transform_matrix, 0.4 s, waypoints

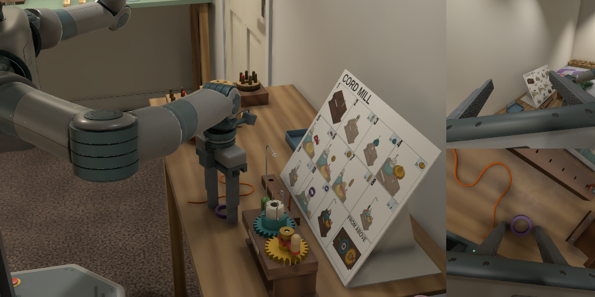R 520 -359 13, 0 0 -100, 37 -93 0, 66. L 499 159 469, 68 -73 -7, -72 -68 12, 128. Base. Camera 320 -1430 727, 17 87 -46, 98 -20 -2
right matrix: 0.929 0.371 0.002 0.520 0.371 -0.929 0.001 -0.359 0.002 0.000 -1.000 0.013; gripper: 0.066
left matrix: 0.139 -0.722 0.678 0.499 0.032 -0.681 -0.731 0.159 0.990 0.123 -0.072 0.469; gripper: 0.128
base: 0.000 0.000 0.000

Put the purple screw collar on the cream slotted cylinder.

right matrix: 0.929 0.371 0.002 0.520 0.371 -0.929 0.001 -0.358 0.002 0.000 -1.000 0.016; gripper: 0.037
left matrix: 0.139 -0.722 0.678 0.499 0.031 -0.681 -0.731 0.159 0.990 0.123 -0.073 0.469
